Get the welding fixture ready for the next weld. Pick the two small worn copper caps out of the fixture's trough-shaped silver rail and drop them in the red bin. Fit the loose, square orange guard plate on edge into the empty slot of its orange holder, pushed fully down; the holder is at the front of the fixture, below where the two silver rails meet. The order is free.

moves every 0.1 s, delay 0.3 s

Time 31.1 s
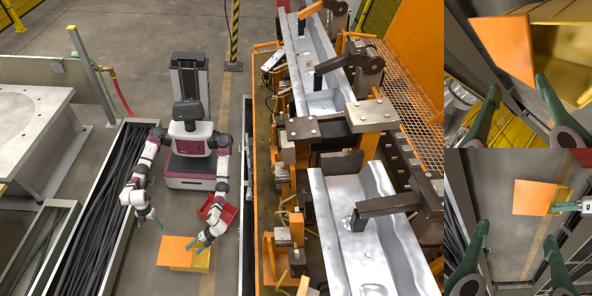C550 R411808381508598479597488479100e392779446 L458862370429559462566575495064e501833453

L487516502
L486513502
L487512502
L488510502500500500460
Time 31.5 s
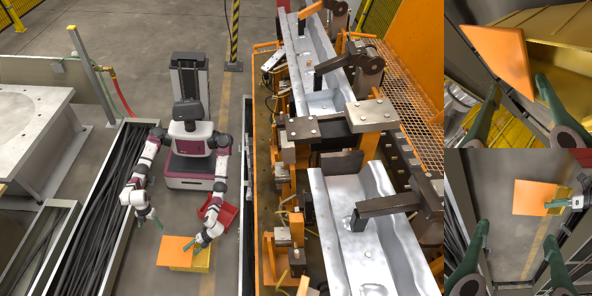C550 R411808381508598479597488479100e392778446 L453871372429559463565576495064e497833454

L494506501500500500460
L499503500500500500460
L501502499
L502502500
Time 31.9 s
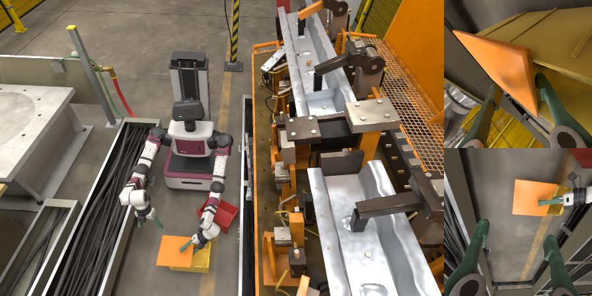C550 R411808381508598479597488479100e392778446 L447876372429559463565576495064e493832454

L502502500500500500460
L502502500500500500460
L502502500500500499460
R500501500 L502501500500500499490
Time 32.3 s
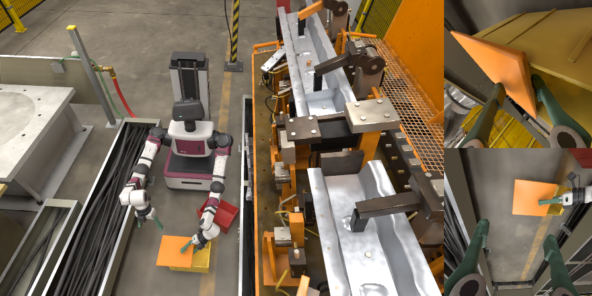C550 R411808381508598479597488479100e392778446 L447876372428559463565576495046e493832453

L502500500500500498490
L502500501500500497490
L501498501500500496490
L499492500500500496490
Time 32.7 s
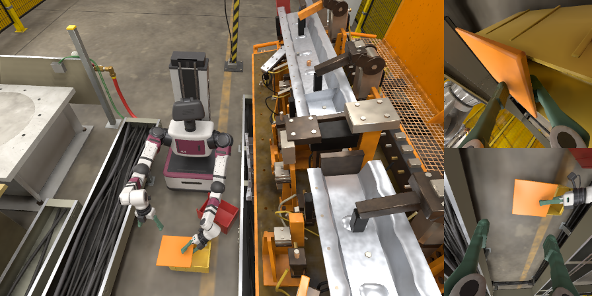C550 R411807381508598479597488479100e392778446 L448874372427557462563578495035e494832453

L498488500500500497490
L496486501500501498490
L494482501500501498475
L491477501
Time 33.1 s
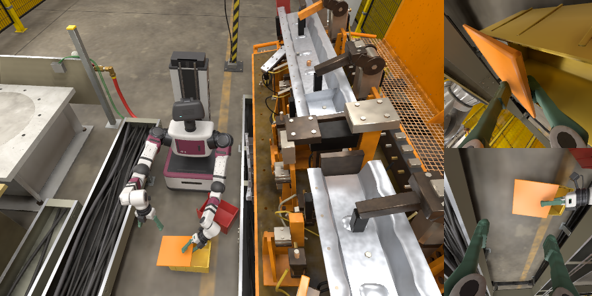C550 R411808381508598479597488479100e392779446 L448871372428558462564577496026e494833454

L492482501
L496491500
hold
hold
